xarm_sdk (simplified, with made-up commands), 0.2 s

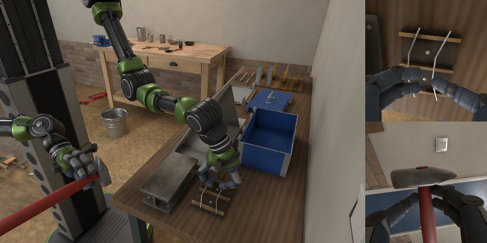R 402 -222 167, 96 -25 12, -12 3 99, 14, tips 0 -17 145, 12 13 146, -12 15 146. L 651 5 48, -11 0 -99, 99 3 -11, 13, tips 0 16 129, 12 -14 130, -12 -14 130. Base. Camera 802 -466 551, -42 76 -50, 88 48 -2
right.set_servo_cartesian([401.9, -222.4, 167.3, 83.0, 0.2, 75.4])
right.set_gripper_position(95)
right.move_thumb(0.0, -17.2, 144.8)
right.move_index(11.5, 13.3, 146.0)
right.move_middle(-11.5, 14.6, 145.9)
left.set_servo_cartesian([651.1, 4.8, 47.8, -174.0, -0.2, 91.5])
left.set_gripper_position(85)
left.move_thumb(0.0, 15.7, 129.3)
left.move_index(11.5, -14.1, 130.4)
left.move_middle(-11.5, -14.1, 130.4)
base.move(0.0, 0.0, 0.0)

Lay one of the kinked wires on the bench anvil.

right.set_servo_cartesian([401.7, -228.5, 159.2, 83.0, 0.2, 75.5])
right.set_gripper_position(2)
right.move_thumb(0.0, 9.3, 132.5)
right.move_index(11.5, -10.3, 134.1)
right.move_middle(-11.5, -8.7, 134.4)
left.set_servo_cartesian([662.7, 4.6, 32.5, -174.1, 0.0, 90.8])
left.set_gripper_position(88)
left.move_thumb(0.0, 15.9, 129.4)
left.move_index(11.5, -14.3, 130.6)
left.move_middle(-11.5, -14.3, 130.6)
base.move(0.0, -0.1, 0.0)
